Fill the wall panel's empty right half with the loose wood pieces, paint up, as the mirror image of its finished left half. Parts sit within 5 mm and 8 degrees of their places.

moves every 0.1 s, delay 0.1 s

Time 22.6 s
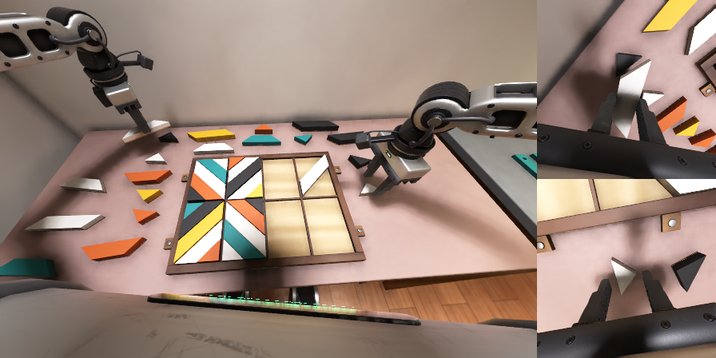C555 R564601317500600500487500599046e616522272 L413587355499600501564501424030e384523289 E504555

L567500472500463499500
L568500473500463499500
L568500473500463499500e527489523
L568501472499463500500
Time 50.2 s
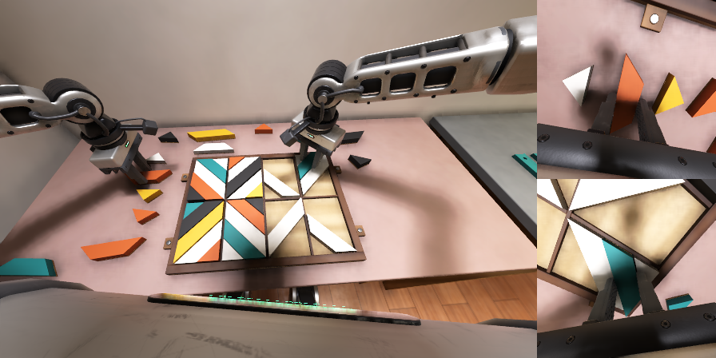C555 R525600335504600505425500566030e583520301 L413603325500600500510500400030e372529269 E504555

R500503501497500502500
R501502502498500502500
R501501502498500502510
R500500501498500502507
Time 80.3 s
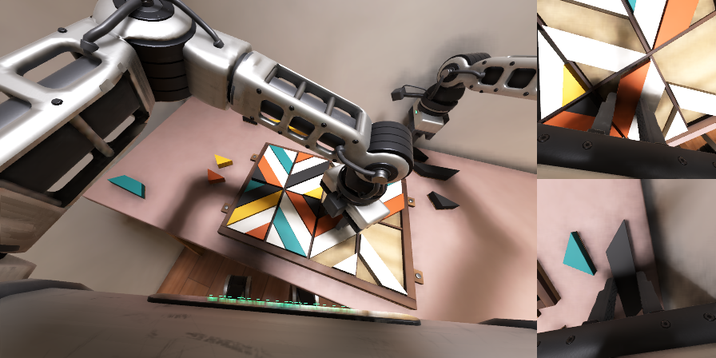C555 R597603352500600500539500592030e607525284 L534601293503600502542500409030e466525312 E504555

L501502501499500503510
L501502500499500502507
hold
hold
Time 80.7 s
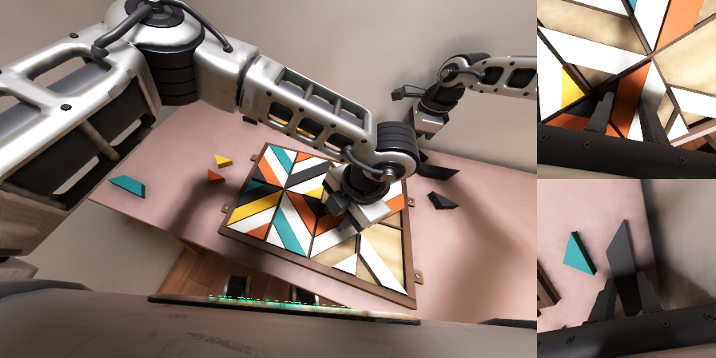C555 R597603352500600500539500592030e607525284 L534601293500600500542500409036e468526311 E504555

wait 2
R500493500 L500495500
R500484499 L499489501500501500508
R497474498500501500500 L495483503500502500500
R492469495500503500500 L488481507500504500500
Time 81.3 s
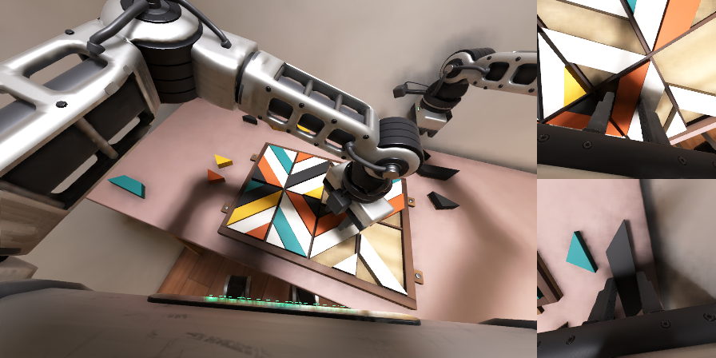C555 R597600352500600500539500592030e607524283 L534599293500600500542500409042e467525311 E504555

R482473488499508500500 L478483514500507500500
R471480480498512500500e504483490 L468487520500510500500
R459489472498517500500 L458493526500513500500
R449496465498521500500 L451498530500516500500
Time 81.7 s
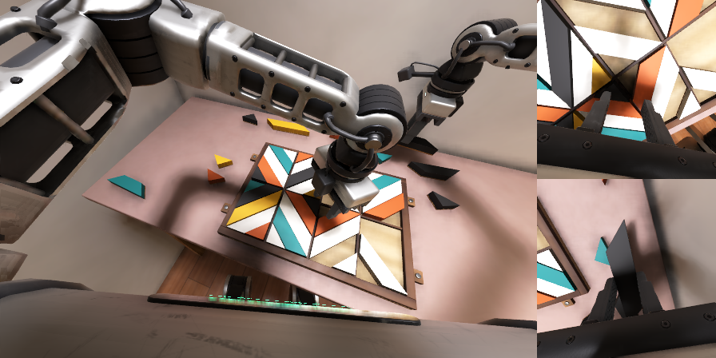C555 R589589347500600499549501587030e609517280 L525592299500600500532500405045e456520314 E504555

R444500462497524501500 L448500532500518500500
R443501461496524501500 L447500533500518500500
R445503462496523500500e490489508 L447501533500517501500
R449506465497522500500 L448501533500517501500
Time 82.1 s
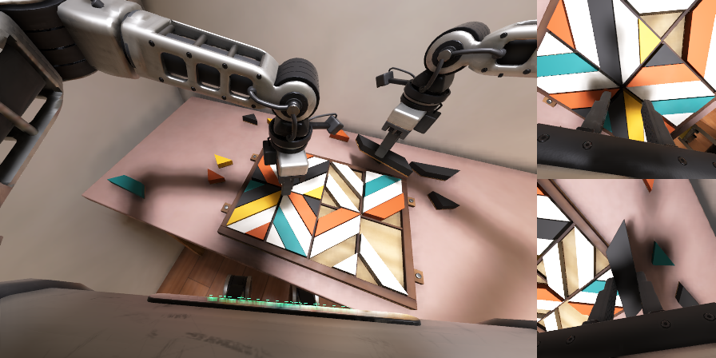C555 R566588331499600496575504566030e609513278 L503591313501600500507500400045e432520315 E504555

R459509473498518500500 L448500533500518501500
R471510481498512500500 L448501533500518501500e459500485
R483509489499507500500 L450505531500517500500
R493507495 L454508529500515500500
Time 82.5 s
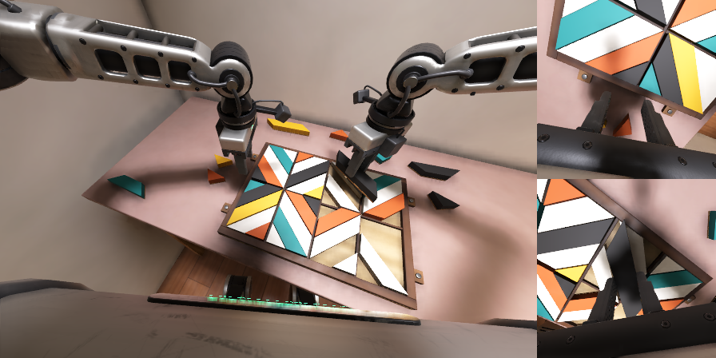C555 R547592318498600492590505543030e603511284 L477592329500600500477500403045e408522308 E504555

R497504499500501501500 L463513523500512501500
L474516516500509501500
R501500500 L486515509500506500500
L494511504
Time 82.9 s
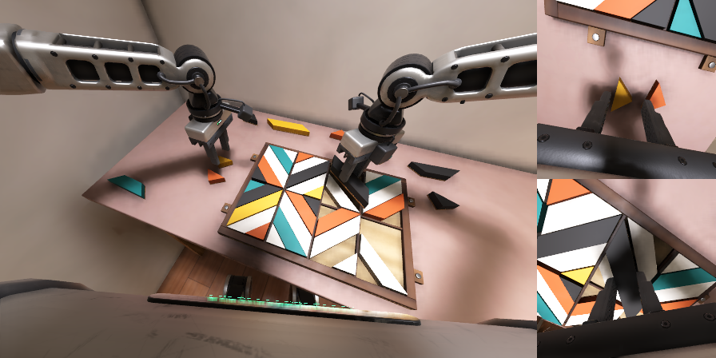C555 R546593317497600492591506541030e603511284 L462598338500600500462500408045e401526304 E504555

L498506502
hold
hold
L501500499
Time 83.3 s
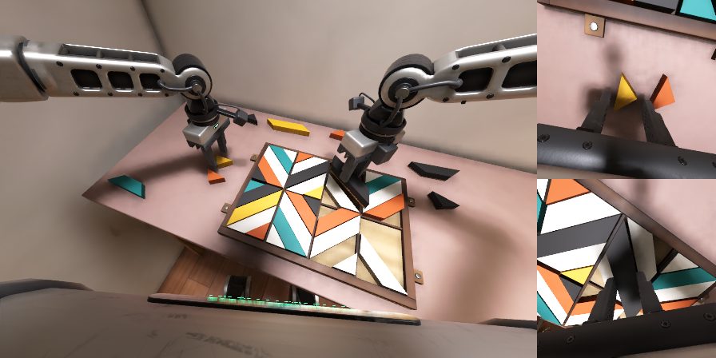C555 R546593317497600492591506541030e603511284 L461600339500600500461500408045e401527304 E504555

hold
R500501500 L501502499
R499502500 L501504499
R499504500 L501505499
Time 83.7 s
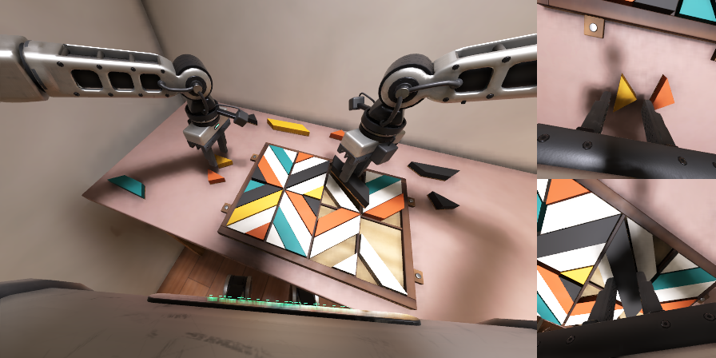C555 R546593317497600492591506541030e603511284 L462601339500600500461500408045e401527304 E504555

R500505500 L501505500
R500506500 L500505500
R501505501500501500500 L500504500
R502503501 L500503500
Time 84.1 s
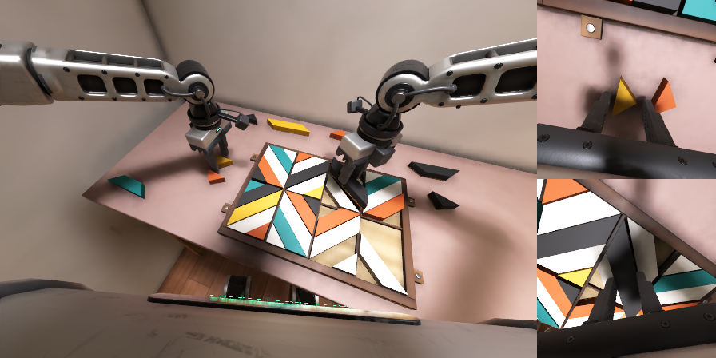C555 R546595317497600492591506541030e603512285 L462603339500600500461500408045e401528305 E504555

R502501501500500499500 L500502500500500500460
R501502500501500498500 L500501500500500500460
R499504500501500497500 L500501500500500500464
R499504500501499497500
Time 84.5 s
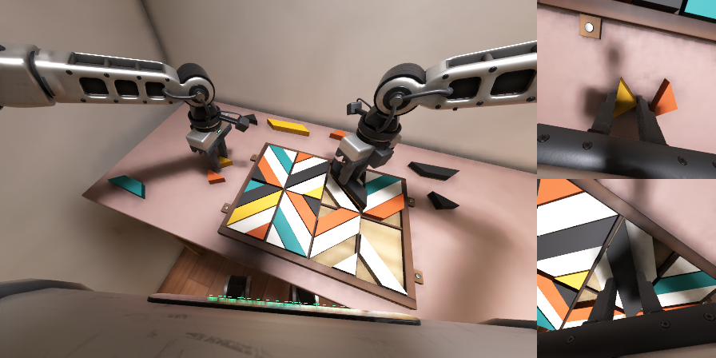C555 R547597317499600493591504541030e603512285 L462603339500600500461500408029e402528305 E504555

R499503500501499497500
R499503499
R499503500
R499503501
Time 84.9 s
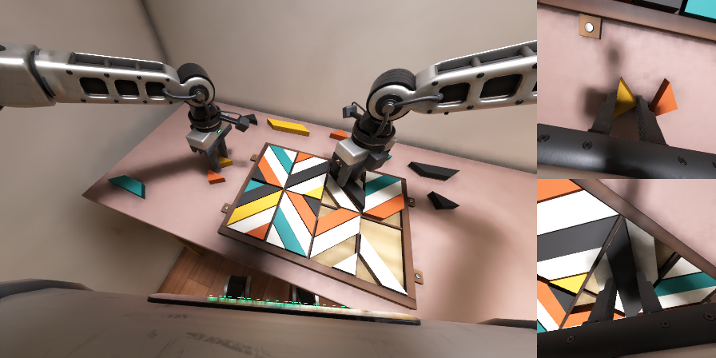C555 R546598317503600494591500542030e601512287 L462603339500600500461500408029e402528305 E504555

R499502502
R499501502
R499501501501500500500
R499502500502500501500
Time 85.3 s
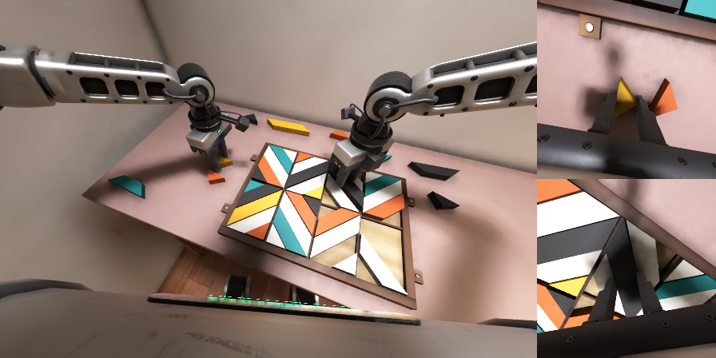C555 R546599318503600494591500541030e600513288 L462603339500600500461500408029e402528305 E504555

R500503500503500502500
R500504499503500502500
R500504499503500502510
R500502499502500501507
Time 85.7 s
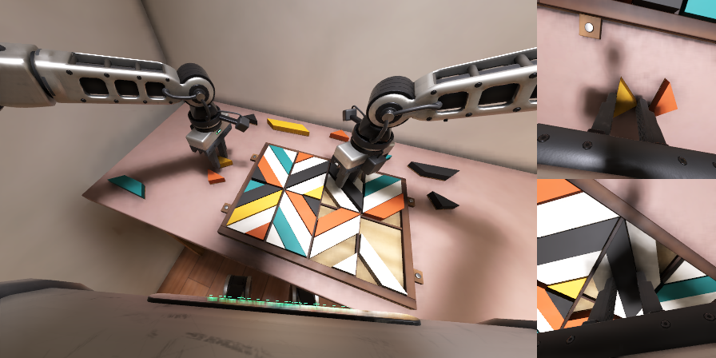C555 R546601317501600499591500541030e602514286 L462603339500600500461500408029e402528305 E504555

hold
hold
hold
hold
R500496501 L500492500
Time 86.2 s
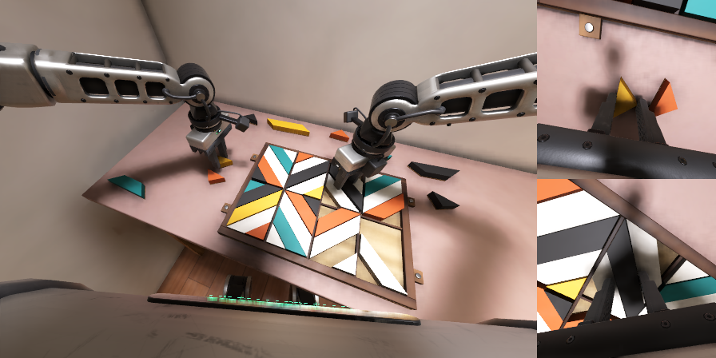C555 R546601317500600500591500541037e602514286 L462603339500600500461500408029e402528305 E504555

R500492502500499500500 L501483499
R501487506500497500500 L504474498501501500500
R503485514500494500517 L508469496500503500500
R506487528500488500500 L520472492500506500500e512483505
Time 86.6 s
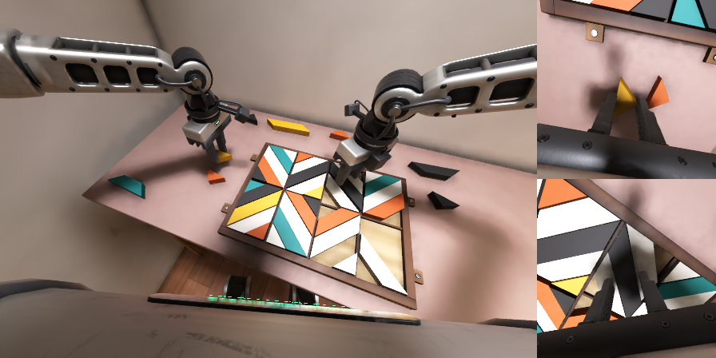C555 R546597319500600500590500544037e603512286 L463595338500600501460500409029e401525304 E504555

R508490542500482500500 L533480486500509500500
R510495554500477500500 L546489480500513500500
R511499563500473500500 L556496475499517500500
R512504564500472500500 L562500473499519500500
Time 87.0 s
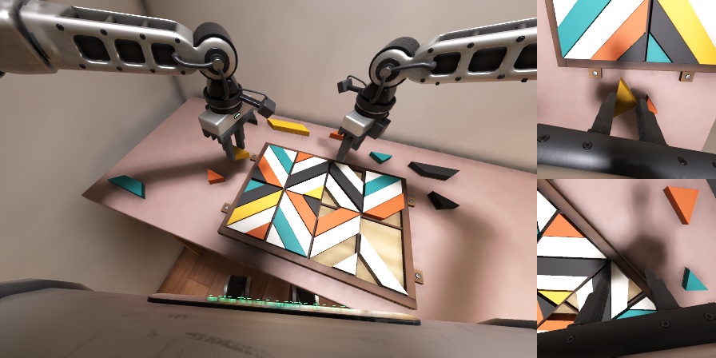C555 R550593340500600500573500568054e599514289 L480587331500600500445500417029e409520308 E504555

R511508560500474500500 L564501472500519500500
R509511548501479500500 L565500471500519499500
R506513534501485500500 L564501472500519499500e561501506
R504512520501492499500 L561504473500518499500e559503501
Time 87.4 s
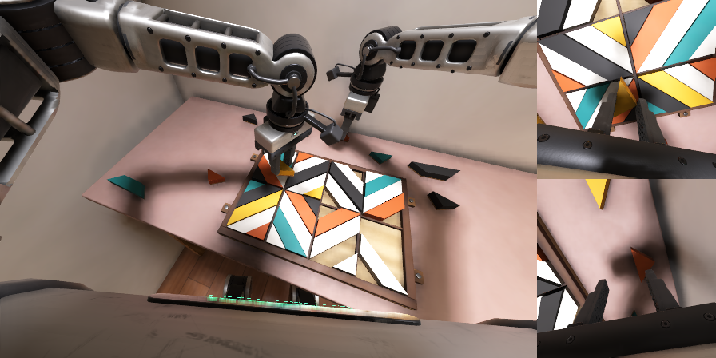C555 R555597364499600499543501590054e584525301 L511588317499600500421499439029e440520315 E504555

R502510509501496499500 L556507475500516499500e557505496
L545511480500513499500e546508494
L532514486500510500500e533510494
L518513492501506500500e519509496
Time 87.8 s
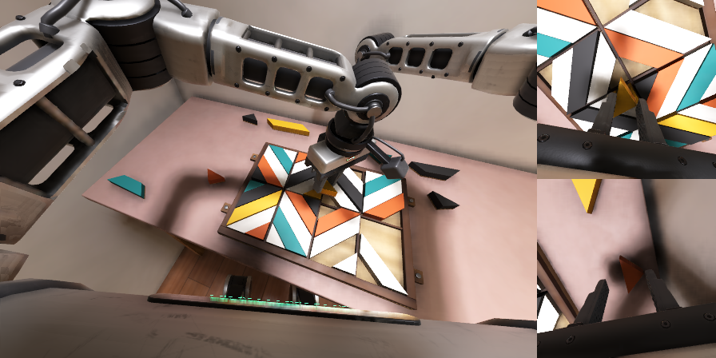C555 R555600367500600500540500592054e582527302 L530591308500600500411500455029e458522314 E504555

L507510497
L502505500500500499500
hold
hold
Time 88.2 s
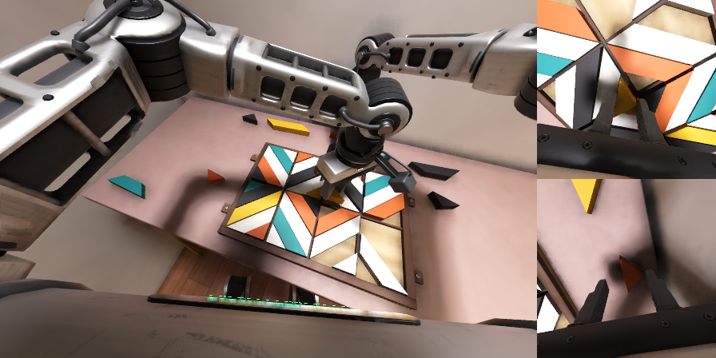C555 R555600367500600500540500592054e582527302 L533595307500600500409500458029e463525313 E504555

hold
R500502500500500500504 L499500500
R500504501 L499501500
R500505501 L499502500
R500505500 L500504499
